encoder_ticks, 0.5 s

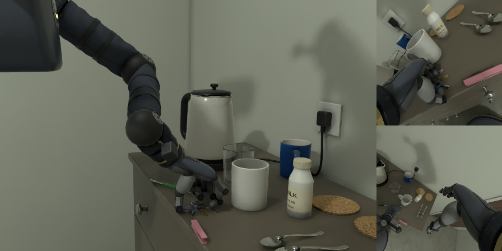R joints 6 135 31 129 -63 61 -124, 382 -214 1462, 0 0 -100, 100 0 0, 96, tips 15 -12 123, 21 106 124, 4 106 125, -13 107 122, -28 104 102. L joints 55 -1 -111 91 14 -86 111, 391 -109 947, 6 -1 -100, -100 1 -6, 24, tips 15 -19 106, 17 -73 108, 6 -43 71, -10 -40 63, -21 -39 57. Torso joints 926. Camera 107 -774 1277, 35 92 -19, 93 -35 0
2115,3586,2406,3517,1327,2745,642,96,15,-12,123,21,106,124,4,106,125,-13,107,122,-28,104,102,2673,2032,781,3083,2203,1067,3313,24,15,-19,106,17,-73,108,6,-43,71,-10,-40,63,-21,-39,57,926

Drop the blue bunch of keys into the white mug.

2117,3586,2408,3515,1330,2748,641,96,15,-12,123,21,106,124,4,106,125,-13,107,122,-28,104,102,2699,2039,806,3145,2221,1012,3302,9,16,-23,106,17,-68,106,6,-43,65,-10,-41,59,-21,-40,53,925
